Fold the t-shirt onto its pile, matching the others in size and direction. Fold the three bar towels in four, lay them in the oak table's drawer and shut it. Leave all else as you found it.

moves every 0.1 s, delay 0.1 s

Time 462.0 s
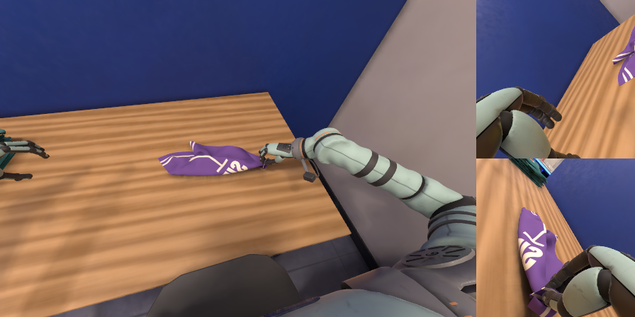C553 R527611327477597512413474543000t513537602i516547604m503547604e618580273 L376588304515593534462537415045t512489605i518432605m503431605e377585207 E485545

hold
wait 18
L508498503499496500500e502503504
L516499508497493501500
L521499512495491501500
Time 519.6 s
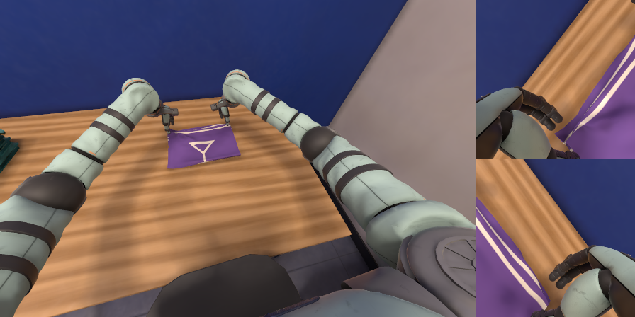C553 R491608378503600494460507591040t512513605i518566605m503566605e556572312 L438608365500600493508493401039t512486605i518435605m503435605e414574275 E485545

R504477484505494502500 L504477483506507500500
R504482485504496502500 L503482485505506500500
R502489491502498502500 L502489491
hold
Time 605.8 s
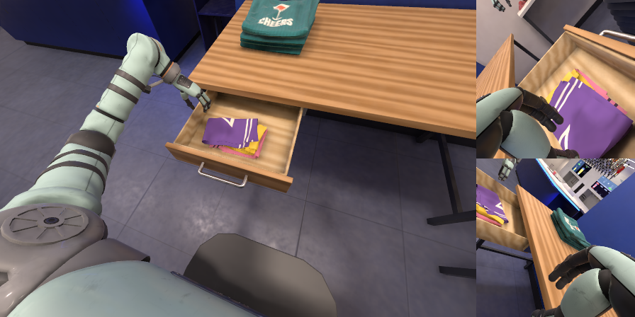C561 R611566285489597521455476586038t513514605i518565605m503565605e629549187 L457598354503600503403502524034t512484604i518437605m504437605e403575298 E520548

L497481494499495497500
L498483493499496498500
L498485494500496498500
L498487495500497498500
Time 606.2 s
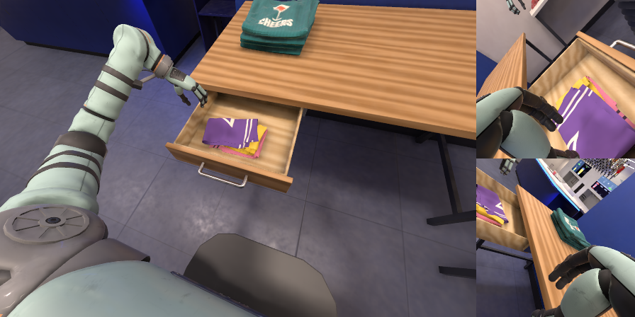C561 R611566285489597521455476586038t513514605i518565605m503565605e629549187 L456590351506600503402506518036t512485604i518437605m504436606e399573297 E520548

L499492496
L499496498
hold
hold
L496499491500497498500t500499500i500501500m500501500
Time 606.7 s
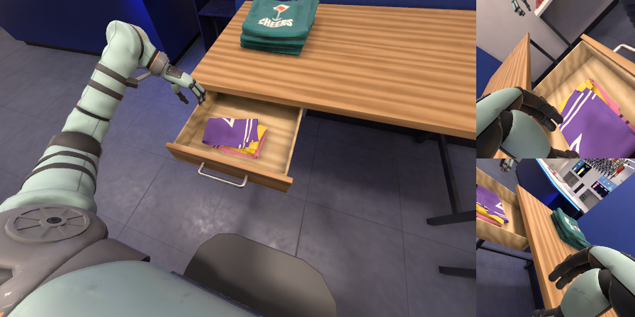C561 R612566285489597521455476586038t513514605i518565605m503565605e629549187 L456589351507600503402507517036t512485604i518437605m504436606e398572296 E520548

L493499482500494496500t501494499i500504499m500502499
L491499477499493495500t500498500i500502500m500503500
L490500475499493495500t500495500i500503500
L489501473499493494500t501488498i500507499m500505499e484515472
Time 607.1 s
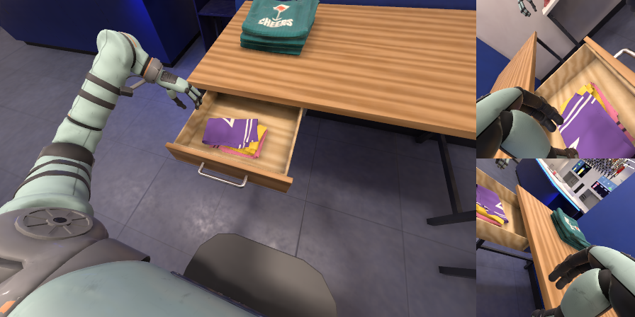C561 R612566285489597521455476586038t513514605i518565605m503565605e629549187 L453589343513599503401512508030t513482604i518439605m504438605e390576286 E520548

R500499499 L489502473499492493500t500497500i500504500m500504500e486517469
L489503472498491493500i500501500m500501500e487517466
L489503471498490493500t500497500i500503500m500502500e490517463
L489504472498490492500t500501500i500501500m500502500e493519462
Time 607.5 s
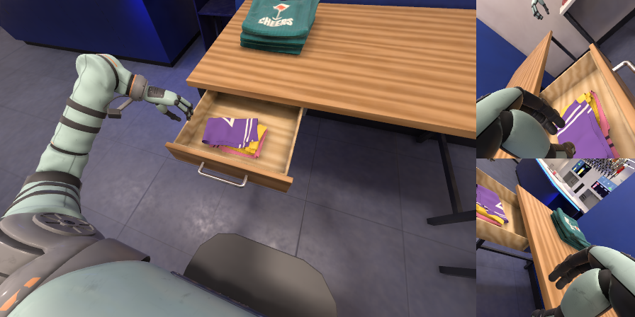C561 R612566285489597521455476586038t513514605i518565605m503565605e629549187 L449590331522597504403522494022t513477604i518443605m504442605e384583270 E520548

L489505474499490492500t500497500i500504500m500505500e496519460
L489507475500490491500t500498500i500503500e501522458
L489508475501491490500m500505500e507524455
L488512475503491490500t500497500i500504500m500504500
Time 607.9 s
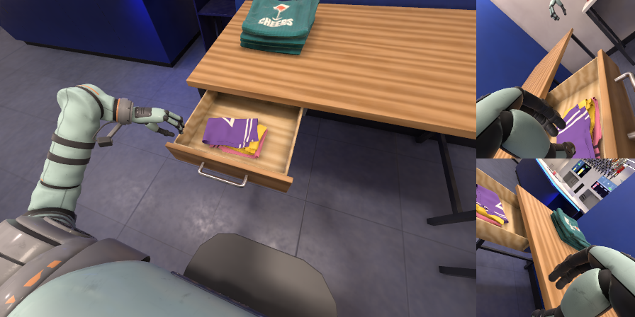C561 R612566285489597521455476586038t513514605i518565605m503565605e629549187 L444593320534594509409535479015t513474604i518447605m504446605e384593250 E520548

L489514476503491490500m500505500
L490517478503491490500t499498500i500504500m500503500
L491519481503491490500t499497500i500503500m500503500
L494519486503491490500
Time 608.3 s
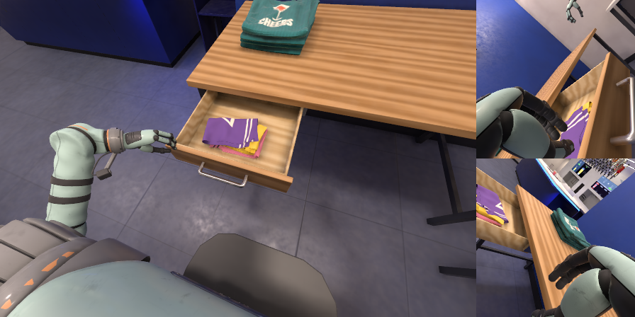C561 R612566285489597521455476586038t513514605i518565605m503565605e629549187 L440600310546587520419550469009t513472604i518450605m504451605e395603229 E520548

L497519489504491490500t500497500i500502500m500502500e537518470
L498519492504491491500t501495499i500504499m500502499
L499519494504491492500t500500501i500501500m500501500e531510478
L500519495505492492500t500498500i500501500m500501500e525505479
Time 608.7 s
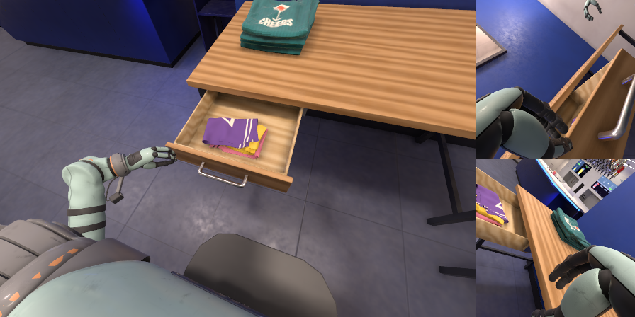C561 R612566286489597521455476586038t513514605i518565605m503565605e629549188 L439608307555577532433563462002t513468604i518454605m504453605e410610216 E520548

L500519496505492492500t501492497i499505498m500503499e521502481
L500519497505492493500t500498500i500501500m500501500e518500483
L500519498504493494500t500501501i500499501m500500501e515500487
L502517502503495495500m500498501e510501495
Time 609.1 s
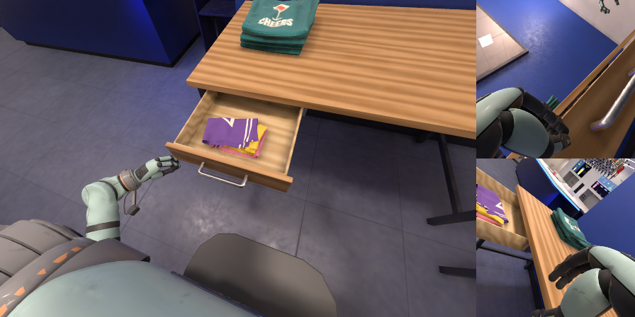C561 R612566285489597521455476586038t513514605i518565605m503565605e629549188 L440617306558568545446574460000t513465603i518455604m504455605e419610209 E520548

L505516507503496496500e504502501
L507514512502497497500e500503506
L508512513502498498500e499503509
L505507508e500502506
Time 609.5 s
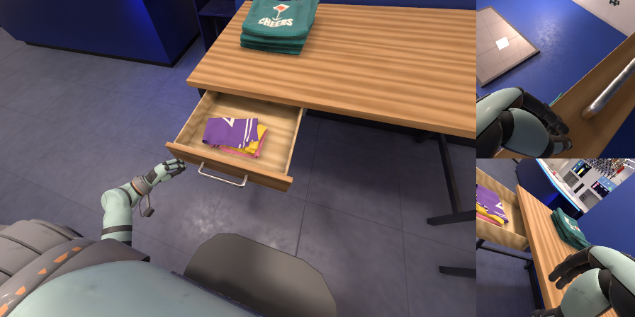C561 R612566285489597521455476586038t513514605i518565605m503565605e629549187 L442624310560562551453578460002t513468605i518453606m504453605e419611211 E520548

L501501502e500501502
Le499500500
hold
L500499500
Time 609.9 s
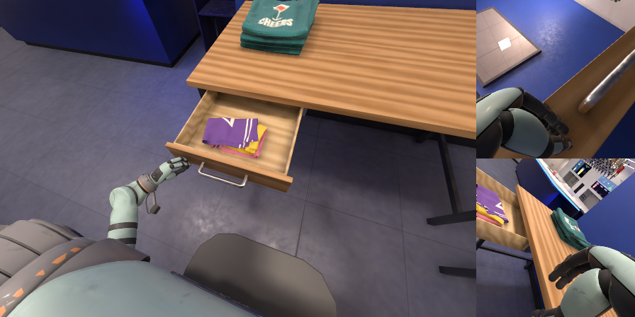C561 R612566285489597521455476586038t513514605i518565605m503565605e629549188 L443625311560562551453579460002t513468605i518453606m504453605e419611211 E520548

L501499504
L502499509e493501507
L503499512e487499509
L504498513e486498511
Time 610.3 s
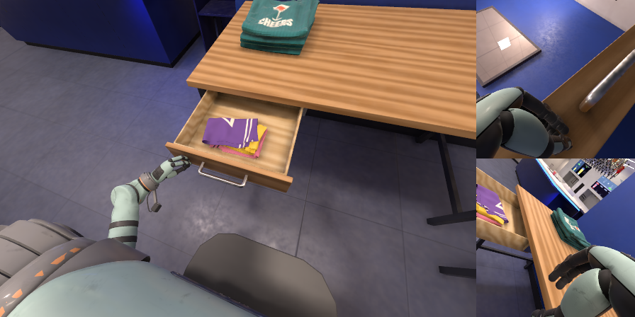C561 R612566285489597521455476586038t513514605i518565605m503565605e629549188 L444625314560562551453579460001t513468605i518453606m504454605e416611214 E520548

L504498515e487499513
L505499516e492502514
L506499517m499497501e497504516
L506499518
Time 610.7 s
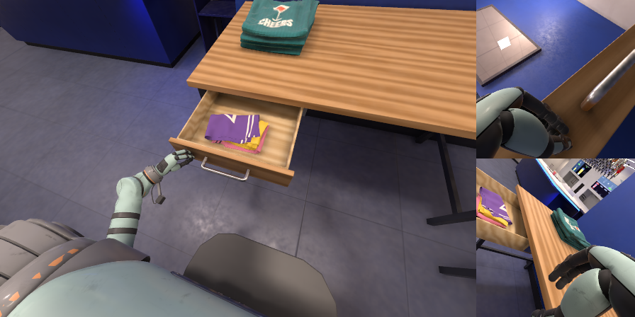C561 R612566286489597521455476586038t513514605i518565605m503565605e629549188 L447625321560562551453579460001t513468605i518453606m504455604e413612220 E520548

L506499519
L506499520m499497502
L506499521
L507499521m500496502
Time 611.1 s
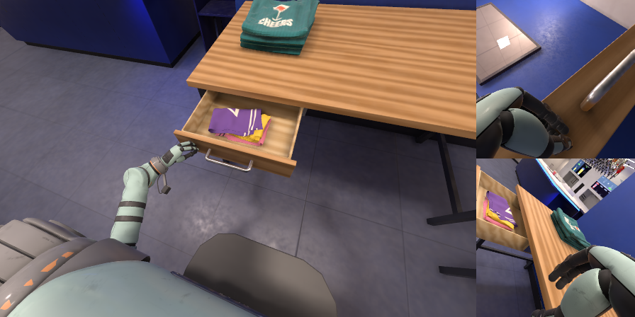C561 R612566286489597521455476586038t513514605i518565605m503565605e629549188 L450625329560562551453579460001t513468605i518453606m503454605e413614229 E520548

L507498522
L507498522
L508499522
L508499522
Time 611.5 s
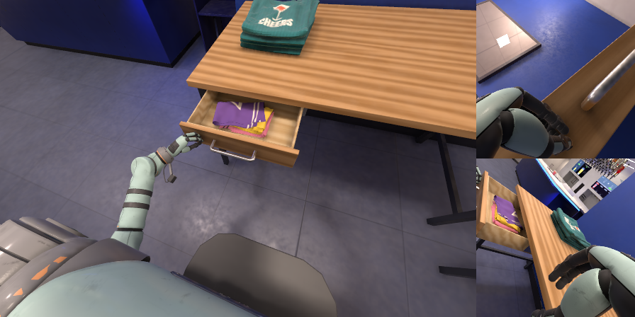C561 R612566285489597521455476586038t513514605i518565605m503565605e629549187 L453625339560562551453579460001t513468605i518453606m504454605e414615239 E520548

L507499522
L507498523
L507498522
L507499522m499496501
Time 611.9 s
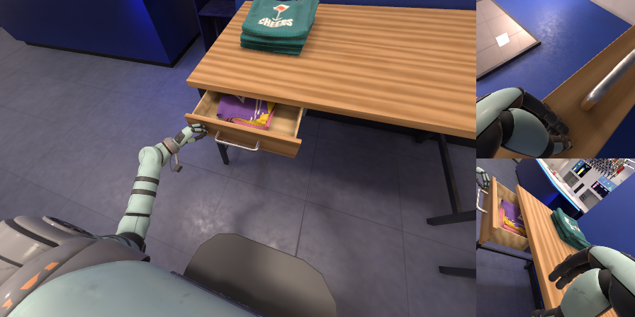C561 R612566285489597521455476586038t513514605i518565605m503565605e629549187 L456625349560562551453579460002t513468605i518453606m504454605e416615249 E520548

L507499522
L507498521
L507498520
L507499520
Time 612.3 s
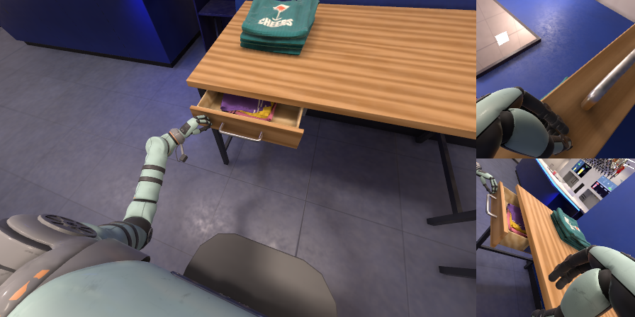C561 R612566285489597521455476586038t513514605i518565605m503565605e629549187 L460625359560562551453579460002t513468605i518453606m503453605e419614258 E520548

L506499519
L506499518
L505499517
L505498516
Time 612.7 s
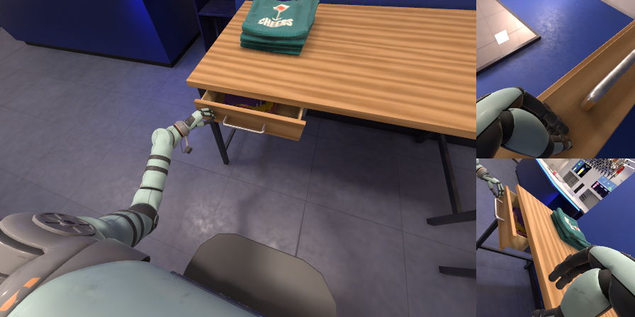C561 R612566285489597521455476586038t513514605i518565605m503565605e629549187 L463625367560561551453579460002t513468605i518453606m503452605e422613266 E520548

L505498515m500498500
L504498514
L503499512m500498501
L503498510m500498501
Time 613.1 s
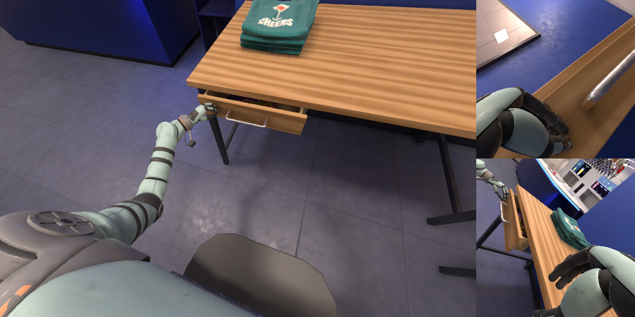C561 R612566285489597521455476586038t513514605i518565605m503565605e629549187 L465625374560562551453579460002t513468605i518453606m503453605e425611273 E520548

L502498506
hold
Lm500498501
hold
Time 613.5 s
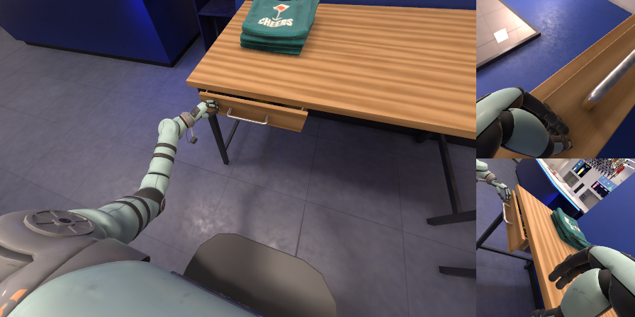C561 R612566285489597521455476586038t513514605i518565605m503565605e629549187 L466625376560562552453579460002t513468605i518453606m504453605e425610274 E520548

hold
L500499501
L501499503
L501499505
L502499506
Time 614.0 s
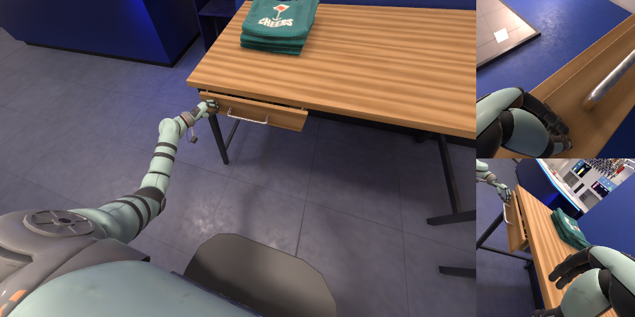C561 R612566285489597521455476586038t513514605i518565605m503565605e629549187 L466625377560562551453579460002t513468605i518453606m504453605e426610276 E520548

L502499506
L502499507
L502498507m500499501
L502499507
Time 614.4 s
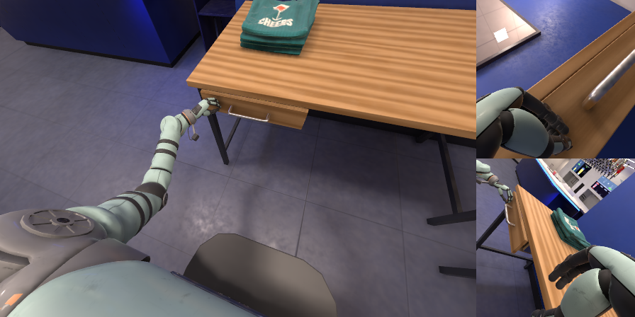C561 R612566285489597521455476586038t513514605i518565605m503565605e629549187 L467625380560562551453579460002t513468605i518453606m504453605e427608278 E520548

L502499507
L502499507
L502499506
L502498505
